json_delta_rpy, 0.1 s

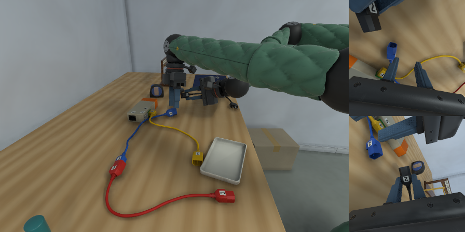R 998 -92 71, 92 -21 -33, 26 -30 92, 23. L 1029 18 69, -2 21 -98, -61 77 18, 37. Camera 837 643 351, 26 -85 -46, -96 -29 -1

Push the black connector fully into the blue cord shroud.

{"right": {"position": {"x": -3.7, "y": 2.3, "z": 1.2}, "rotation": {"roll": -3.3, "pitch": -2.3, "yaw": 0.5}, "grip": 0.00}, "left": {"position": {"x": 7.7, "y": -6.5, "z": -4.0}}}
